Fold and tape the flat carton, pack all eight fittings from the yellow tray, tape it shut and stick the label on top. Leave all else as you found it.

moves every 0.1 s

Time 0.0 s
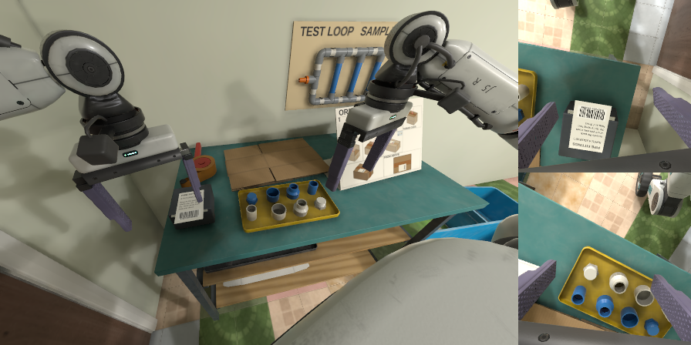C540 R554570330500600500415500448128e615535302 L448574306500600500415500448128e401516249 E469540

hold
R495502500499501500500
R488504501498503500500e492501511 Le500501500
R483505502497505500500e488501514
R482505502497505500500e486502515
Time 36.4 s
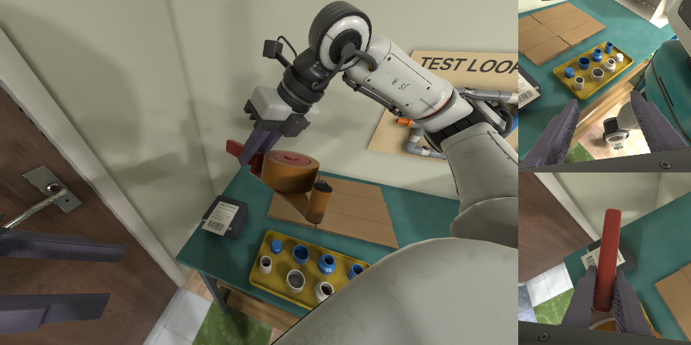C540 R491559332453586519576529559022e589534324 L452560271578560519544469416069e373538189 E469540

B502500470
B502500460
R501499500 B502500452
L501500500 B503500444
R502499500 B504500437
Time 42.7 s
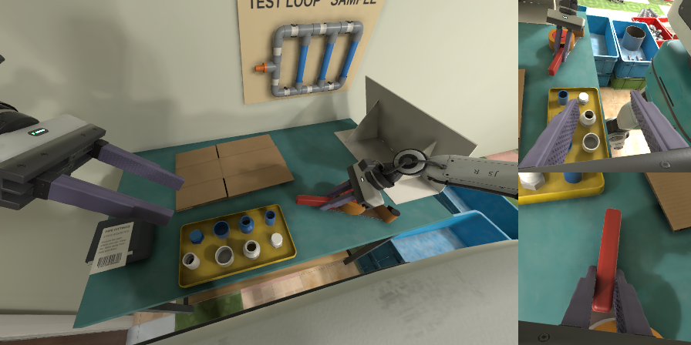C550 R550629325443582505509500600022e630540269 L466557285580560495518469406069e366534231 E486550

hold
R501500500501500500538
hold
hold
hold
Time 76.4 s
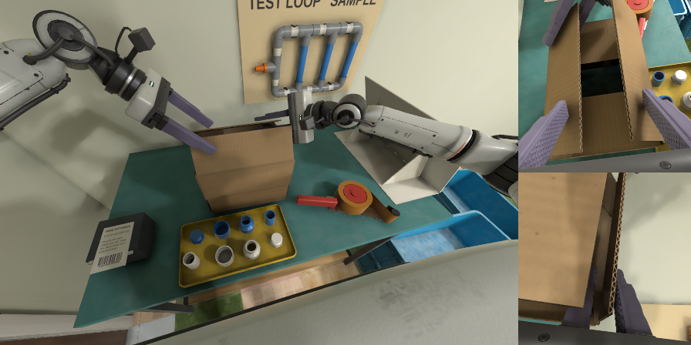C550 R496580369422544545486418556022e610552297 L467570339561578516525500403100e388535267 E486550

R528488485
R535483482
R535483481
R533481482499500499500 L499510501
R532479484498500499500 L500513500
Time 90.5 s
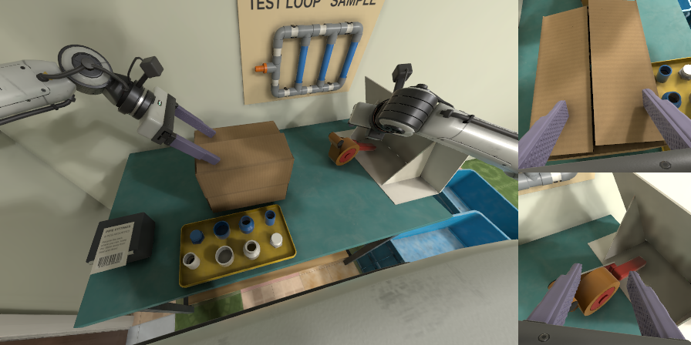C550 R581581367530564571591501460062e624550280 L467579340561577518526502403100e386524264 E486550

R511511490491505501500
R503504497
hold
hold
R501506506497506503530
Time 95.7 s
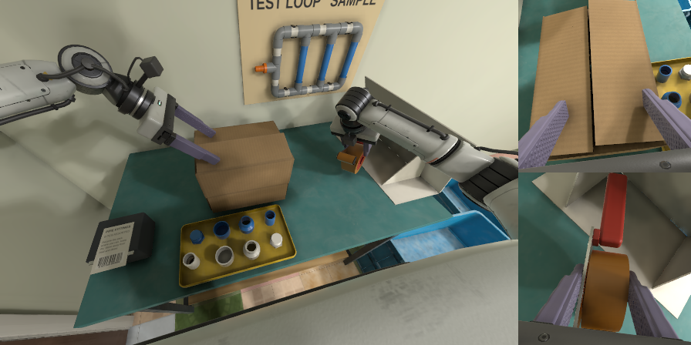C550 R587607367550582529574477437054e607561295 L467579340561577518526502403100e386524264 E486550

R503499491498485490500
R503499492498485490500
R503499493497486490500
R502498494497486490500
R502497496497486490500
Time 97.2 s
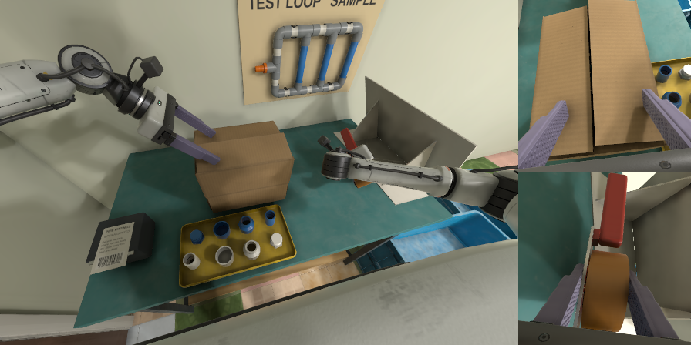C550 R587614361564551557564423498054e610563291 L467579340561577518526502403100e386524264 E486550

R494511500500500492500
R496507500500499496520
hold
hold
hold
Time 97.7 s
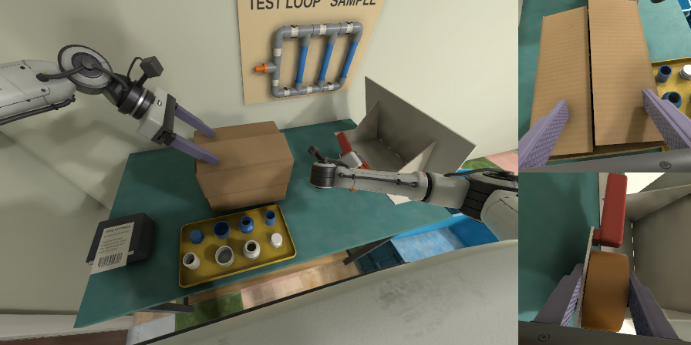C550 R585617361567546558558418498054e606567293 L467579340561577518526502403100e386524264 E486550

hold
hold
R499504500500500504522
R498508500501500511500
R495509500501500515505
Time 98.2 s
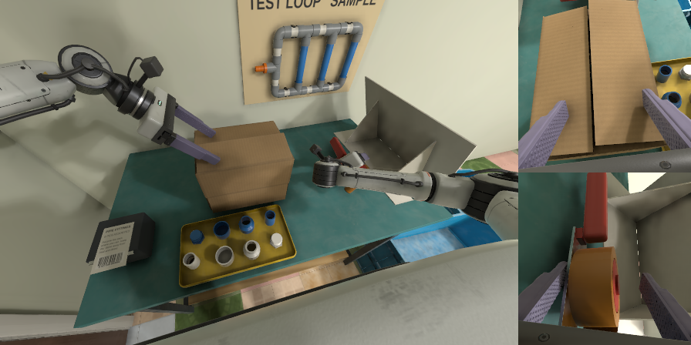C550 R585619361564551558564423498096e608566292 L467579340561577518526502403100e386524264 E486550

R492507501501500513500
R490504501500500511500
R490503501500500510500
R491496501500500511500
R493482501501500512500
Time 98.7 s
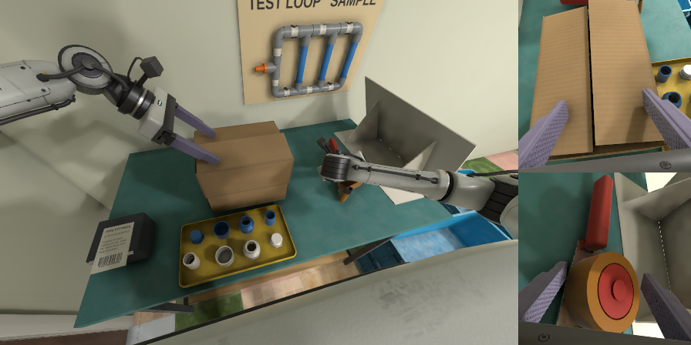C550 R580620361551563558579439497100e612564289 L467579340561577518526502403100e386524264 E486550

R496477505501500514462
R498482513500500516500
R500488521499500518500
R501494527499500519500
R502498529500500519500
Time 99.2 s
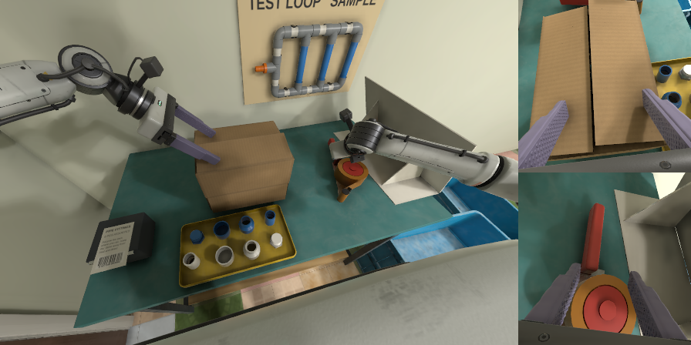C550 R579611370529576558594466497062e619555285 L467579340561577518526502403100e386524264 E486550

R502499529500500518500
R503499529500500518500
R502498530500500519500
R502498523500500514500
R501499511500500506500
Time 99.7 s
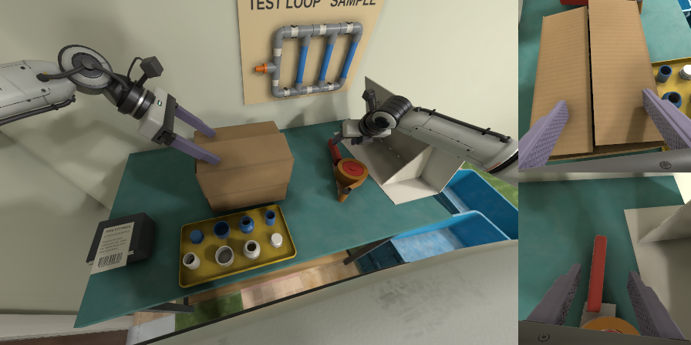C550 R580610384505582557600497496062e620553284 L467579340561577518526502403100e386524264 E486550

hold
hold
R500501500500500500500
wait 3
R500501500
hold
R501501500
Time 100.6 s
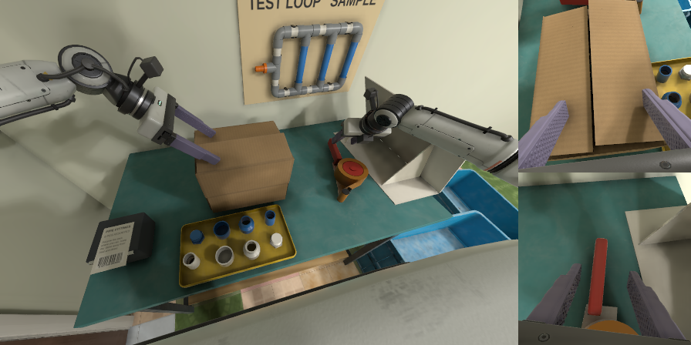C550 R580610385502582557600500497062e620552284 L467579340561577518526502403100e386524264 E486550

R501501500
R500501500
hold
R500502500
R500506500 L500508500
R499510500500499500500 L499510500
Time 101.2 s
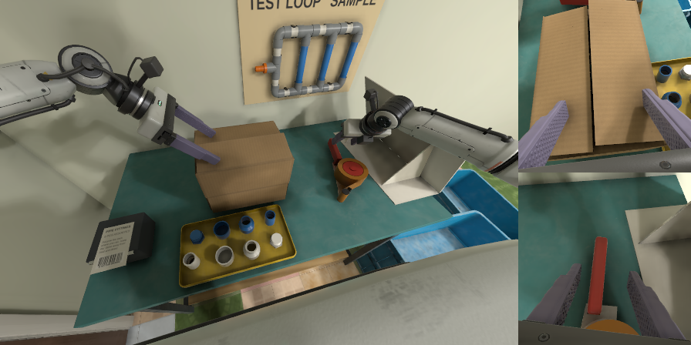C550 R580611385502582557600500497062e620553284 L467579340561577518526502403100e386524264 E486550

R498513500 L499512500500500502500
R498514500500499500500 L499513500
R498513500500499500500 L499514500
R498512500500499500500 L499514500
R499513500500499500500 L499515500501500502500
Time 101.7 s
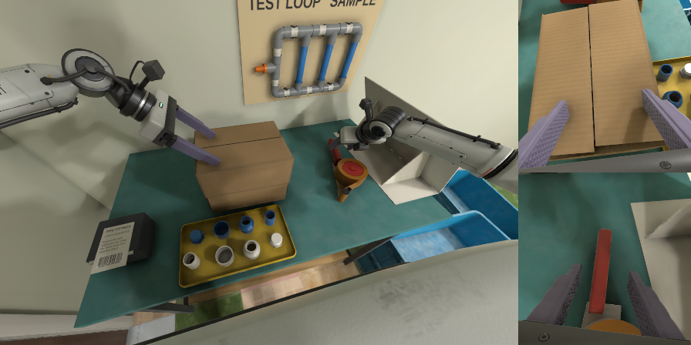C549 R579618384501582557600500499062e620555284 L467580340561577518526502403099e386525265 E486550

R499515499500499500500 L499516499
R498519499500499500500 L499517499
R498523500 L499518499500500503500
R499522500
R499517500
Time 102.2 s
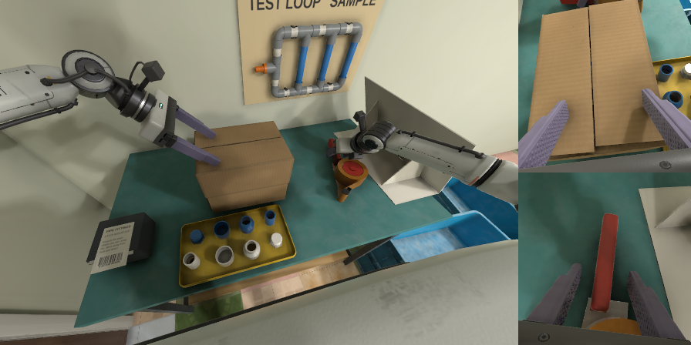C549 R578628384500582557600500500062e619558284 L467580340561577518526502403099e386525265 E486550

R500510500
R500504501
hold
R499501501500500500460
R499501501500500500460
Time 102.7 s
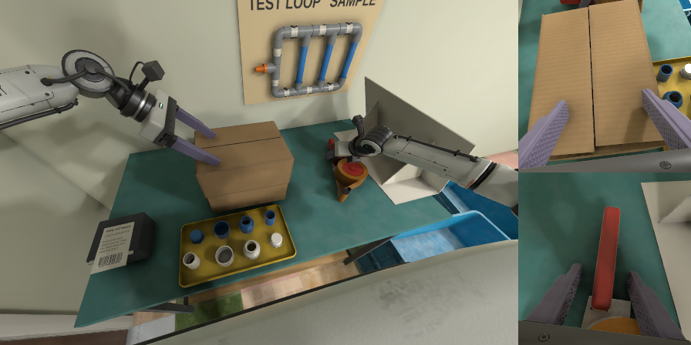C549 R578630383500582558600500500062e618559284 L467580340561577518526502403099e386525265 E486550

R500501501499500500460
hold
R500501501500500500460
R500501501500500500461
R500501501
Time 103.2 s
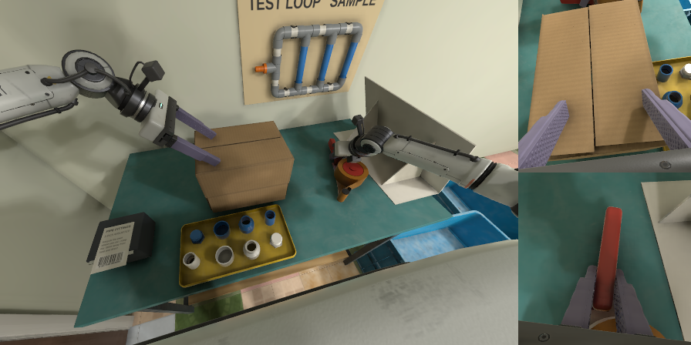C549 R578630383500582557600500500022e618559284 L467580340561577518526502403099e386525265 E486550

hold
R500500501
R500494502
R501485502
R502472503
R503463504
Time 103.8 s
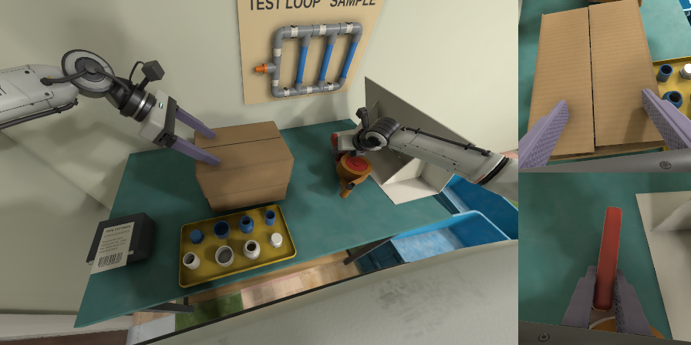C549 R579622384500582558600500500022e620556283 L467580340561577518526502403099e386525265 E486550

R505457504501499500500
R508454502505499501500
R512451499510498502500
R515451496514497503500
R516452493516497504500
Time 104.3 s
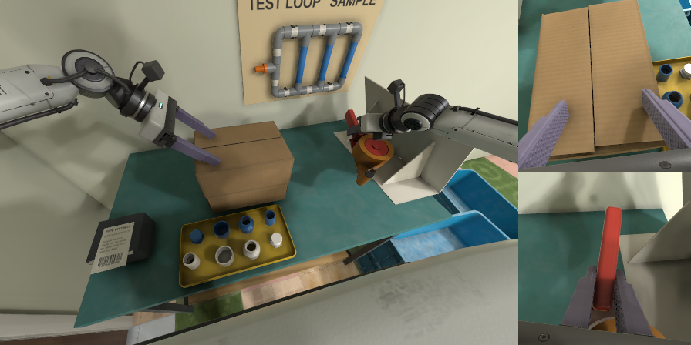C549 R585595383495569572600504503022e628544274 L467580340561577518526502403099e386525265 E486550

R515452492516497503500
R514452493516497503500
R512453494516497504500
R507454494516497504500
R501455496516497504500
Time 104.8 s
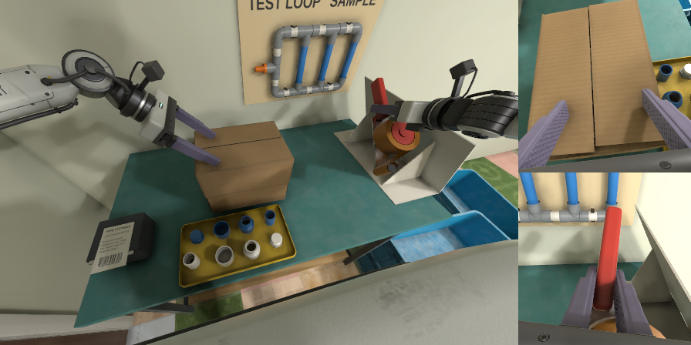C549 R591569379486541590599509511022e634523256 L467580340561577518526502403099e386525265 E486550

R494458499516498505500
R486462502515498506500
R473466507514498507500
R462471511514497508500
R455476512514498507500
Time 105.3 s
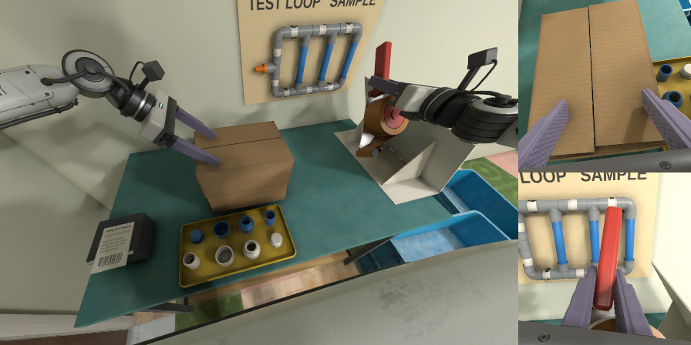C549 R578550382478511597596518520022e635528254 L467580340561577518526502403099e386525265 E486550

R451481509514498506500
R451483503515499503500
R452484497516499501500
R457487491517500499500
R461488486517501498500
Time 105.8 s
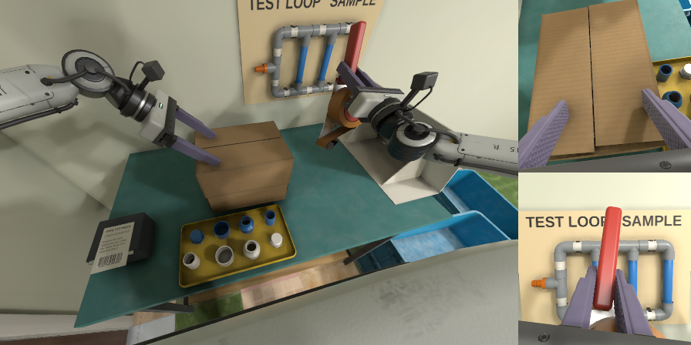C549 R553541380477480595596515526022e629538272 L467580340561577518526502403099e386525265 E486550

R465491482517501496500e485516527
R468493480517502495500e484515526
R469495478517502495500e483518524
R468500477517502494500e480522524
R468503476517502494500
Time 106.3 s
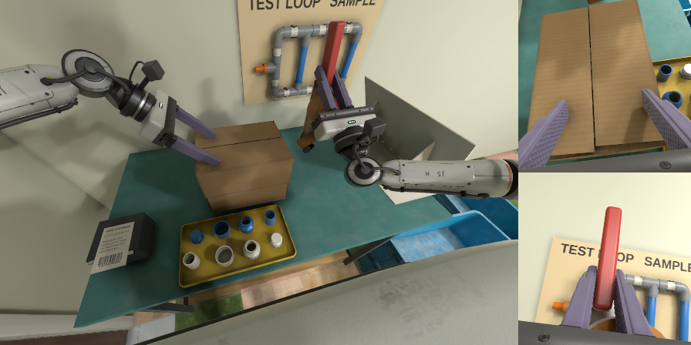C549 R535538367478452585597497524022e620548286 L467580340561577518526502403099e386525265 E486550

R470503477516502495500
R481502486510501497500
R493501497
hold
hold
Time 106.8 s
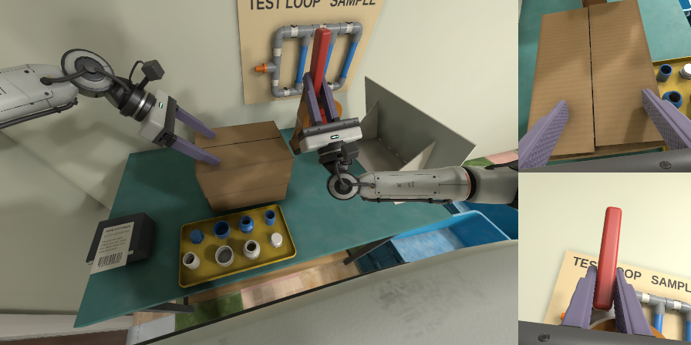C549 R529539361477443579597492522022e614555291 L467580340561577518526502403099e386525265 E486550

R490507500
R481513498
R481511498
R485504499
R487501499
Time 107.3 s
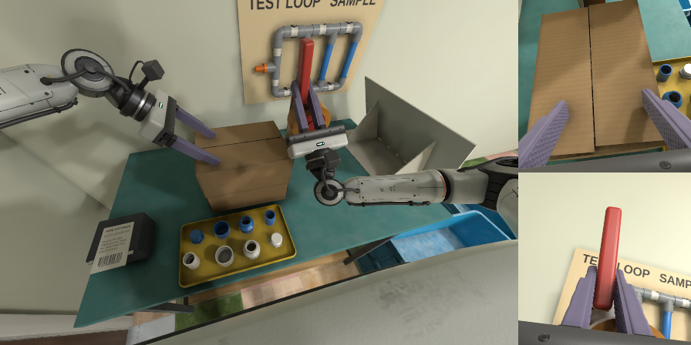C549 R521543359477443579597490521022e608560295 L467580340561577518526501403099e386525265 E486550

R487498499
R491489500 L499517500
R495478500e497493506
R497473500
R497473500
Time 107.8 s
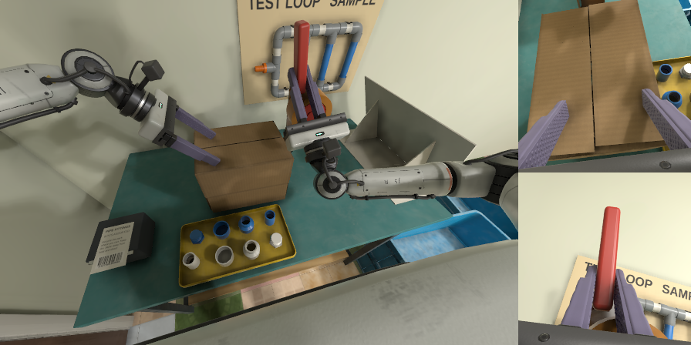C549 R519536359475443579597487521022e608557296 L467580340561577518526501403099e386525265 E486550

R497474501
R496477500
R490486499499499503500
R485497499500499499500
R481501498500499497500
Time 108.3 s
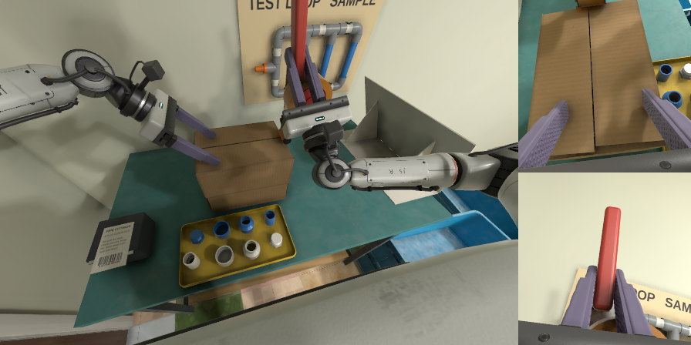C549 R515526358475443578597486521022e607555298 L467580340561577518526502403099e386525265 E486550

R479504497500499495500
R477505497501499493500e489501508
R477505497501499492500e489499508
R477506498500500491500e490499508
R478507498500500491500
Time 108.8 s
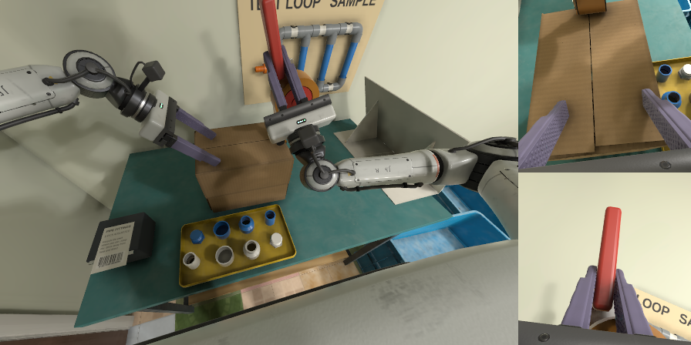C549 R505527356468444576594474521022e601555303 L467580340562577517526501403099e386525265 E486550

R478508498501499491500
R478508498501499491500 L497514502502500503460
R481509499500500492500 L490502510500501503460
R485508499500500493500 L484489519497501503460
R490508500499500495500 L489486520494494501500
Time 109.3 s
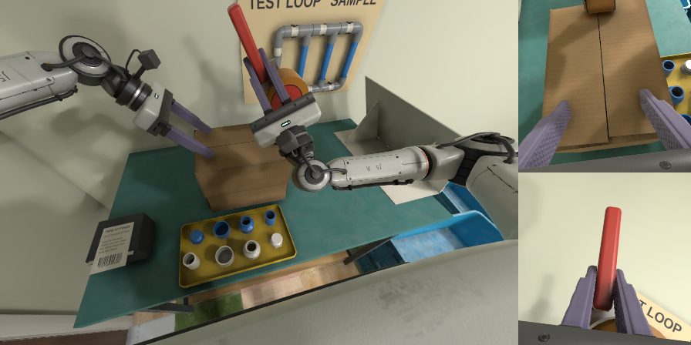C550 R494528353458448574588457519022e597555305 L463577345560578514526497404083e389524267 E486550

R495507499500499497500 L500491515492488500460
R496506500500499498500 L506497513491485500460
R496506501499500498500 L506499514491484500460
R496506500499500498500 L506499514491484500460
R496506500500500498500 L505499514491484500475
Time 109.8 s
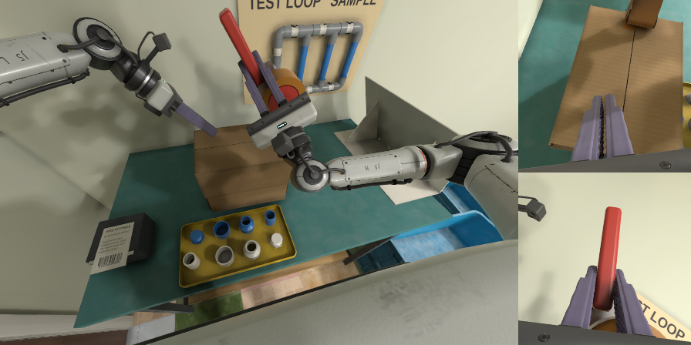C550 R492529352456449574586452519022e596555306 L466575352556581517552481417000e395520272 E486550

R496506500500500498500 L506500513491485500500
R495506500499500498500 L506500513491485500500
R495507500499499498500 L505500512491484500500
R495507500500499498500 L505500510492484499500e512492506
R496507500500500498500 L505502509492485499500
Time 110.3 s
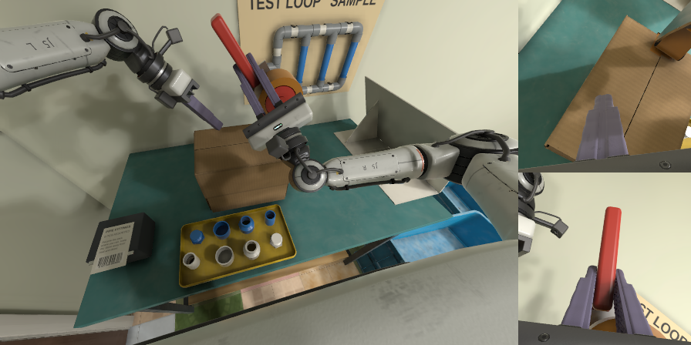C550 R489530352453451573583448518022e595555306 L468575358552583519573468440000e403517277 E486550

R495507500499500498500 L504503508491485500500
R495507500499500498500 L504503507491485500500
R495507500500500498500 L504502507491484499500
R495507500499500497500 L504503508491484499500
R495507500499499497500e499498501 L504503508491485500500
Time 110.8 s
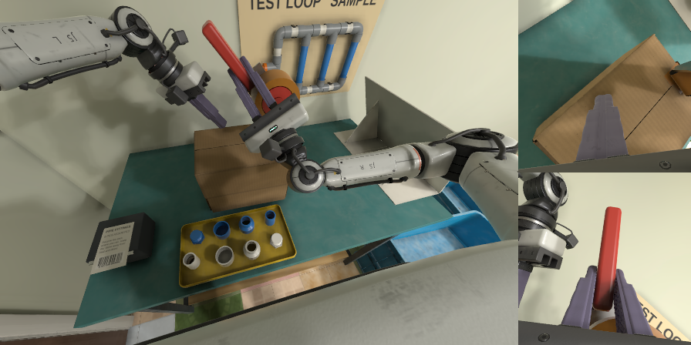C550 R486532351450453573580442518022e594554307 L471576362547586518586459471000e411516280 E486550

R495507500500499498500e497498502 L505503508491485500500
R495507500500500498500 L505503507492485500500
R495507500499500498500 L504503507491485500500
R496507500499500498500 L503502507492486500500
R498506500 L503502505495491500500
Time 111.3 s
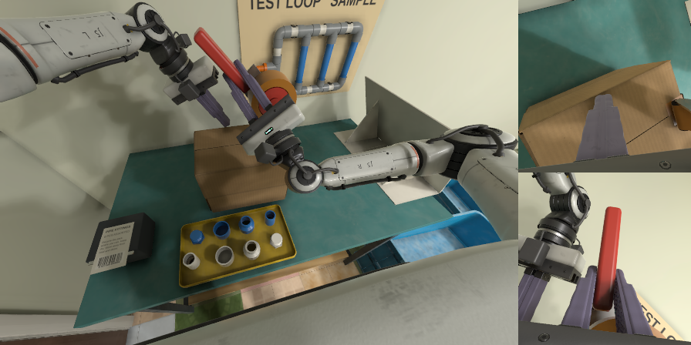C550 R483533350447455572576437517022e593553308 L473578366543589516590456501000e420516283 E486550

hold
hold
hold
R499506501499500500500 L501502503496494499500
R495508500499500498500 L503504506493488499500
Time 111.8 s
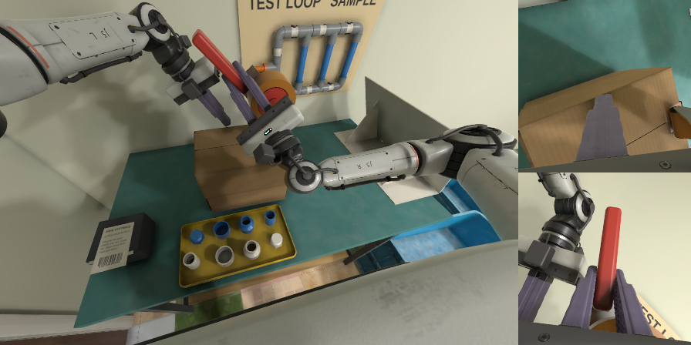C550 R482534350447455572575436516022e593553308 L473578367543589516589456507000e422517284 E486550

R488512499500500494500 L504508505494489500500
R482516497501500490500 L502511503497494500500
R479519496502499488500 L500513502499498500500
R477521496501499487500 L499512501
R471523495502500486500 L499511500
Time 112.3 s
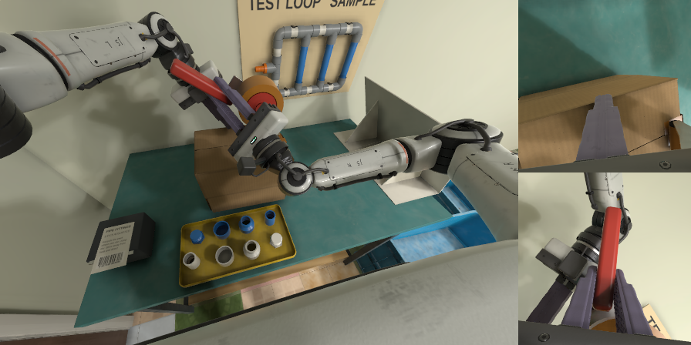C549 R471542348436466569557419513022e588552311 L474581369542589516587455519000e425519286 E486550

R464525494502500486500e470501511 L499511500499500501500
R460522493501500488500e464500512
R460518492500500492500e461503510
R459511492500500496500e458507507
R459506492e457509504
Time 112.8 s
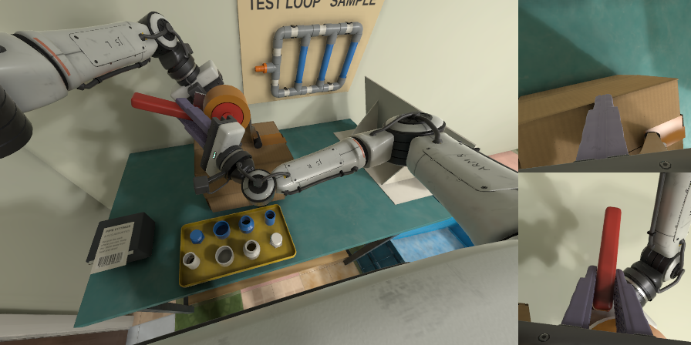C549 R449551343431476568540409508022e569552316 L474581369542589516587455519000e426519286 E486550

R458503492499499502500e457509501
R459503492499500501500e457507499
R459503493
R459504492499500501500
R461506492499499499500
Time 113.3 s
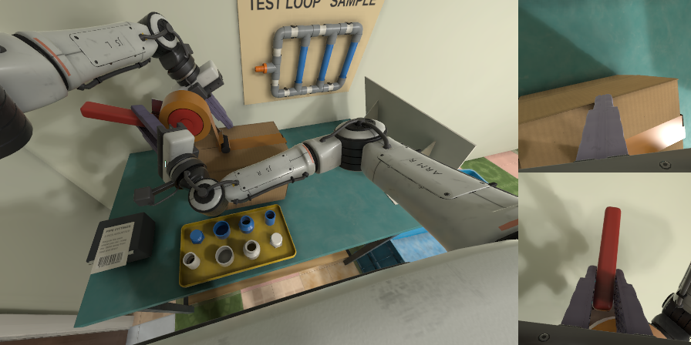C549 R428552338430478568537407508022e546554315 L474581369542589516587455520000e426519286 E486550

R463508493499499499500
R463509494500500498500
R464510493500500497500
R467509494500500498500
R472508495
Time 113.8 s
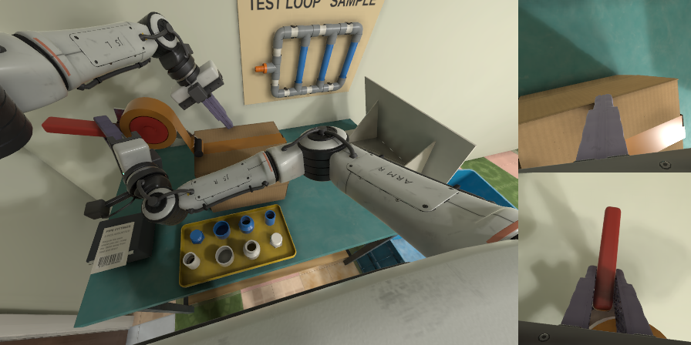C549 R407557333428483568528404506022e527555310 L474581369542589516587455520000e426519286 E486550

R479509497
R488511499
R498513501498500503500
R506513504
R506512504
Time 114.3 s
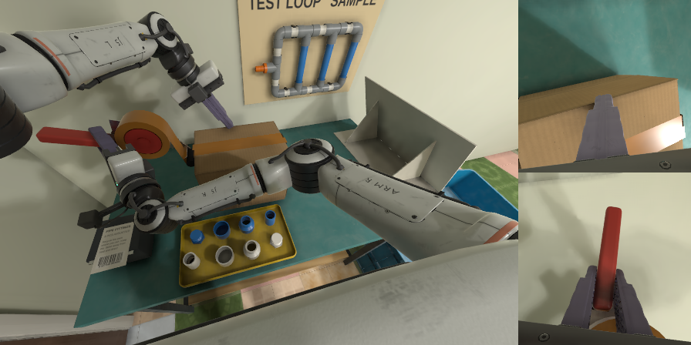C549 R403562332428481567532406508022e522559305 L474581369542589516587455520000e426519286 E486550

R506514505
R506516505
R505517505
R500508503
R496496499501501496500
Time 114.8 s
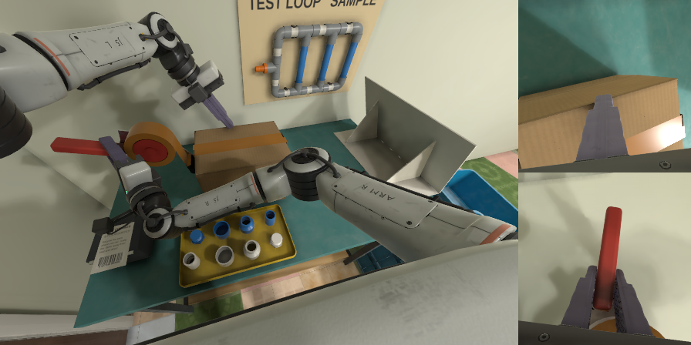C549 R403569332429481568532406508022e522563304 L474581369543589516587455520000e426519286 E486550

R494480491502500493500
R494469484502500491500
R497465482502500490500 L499510500
R501467485503500490500e497465509 L499508500
R515479495e506461513 L498500501
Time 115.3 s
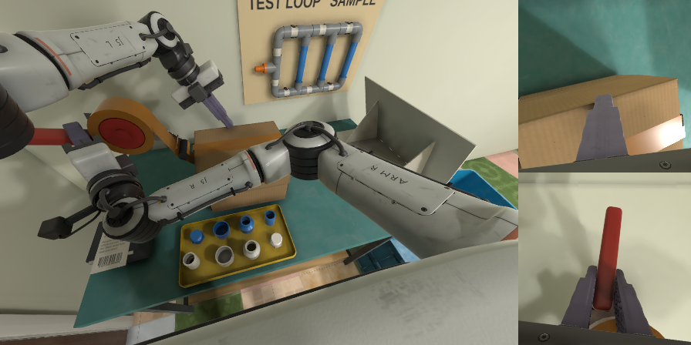C550 R402553323427490567517402504022e520550307 L474581368542589515587455520000e426519286 E486550

R529492504e519468516 L497490503
R540495511500500501500e532480518 L496481502
R546491511499500503500 L495476498
R548489511499500505500 L492477495
R548488512499500507500 L491478495
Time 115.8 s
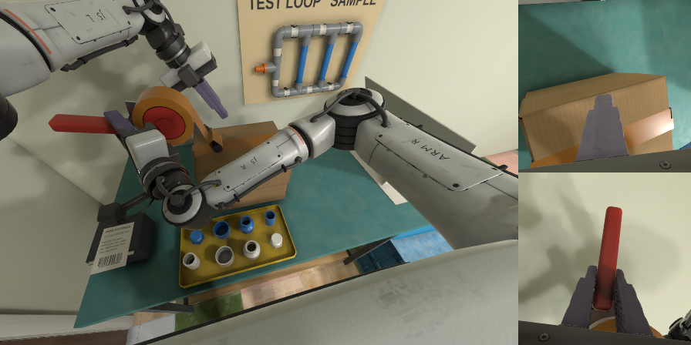C550 R425549328427487567523403506022e537541315 L471571368541590515588456520000e426515285 E486550

R548488512499500507500 L491479495
R546488511499501506500 L492480495
R529492507500501504500 L495488496
hold
R500500501
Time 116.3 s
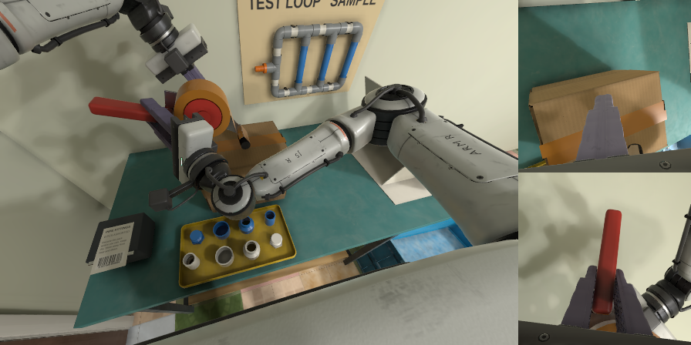C550 R440545332429482568531405508022e554541318 L468564366541590515588456520000e424511283 E486550

hold
R504500500500499499500 L501500499
R519501497497493498500
R536502494494487497500
R545501493492485496500
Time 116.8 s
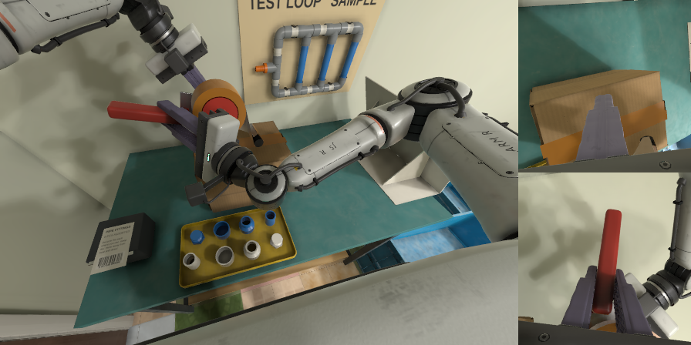C550 R451546330420489559527405518022e568538318 L468564366541590515588456520000e424511283 E486550

R545501492492484496500
R544502491492484497500
R545503491491485497500
R547504491491486496500
R547506491490487496500
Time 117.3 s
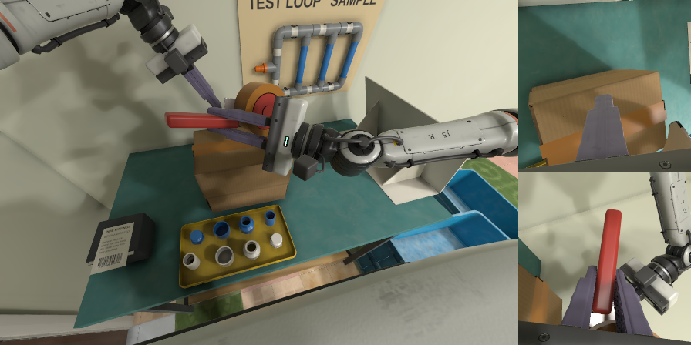C550 R476548326406502535514410541022e610533299 L468564366541590515588456520000e424511283 E486550

R544510493489489495500
R540513495489492495500
R539516496489495494500
R542522497487497492500
R543525498486498492500
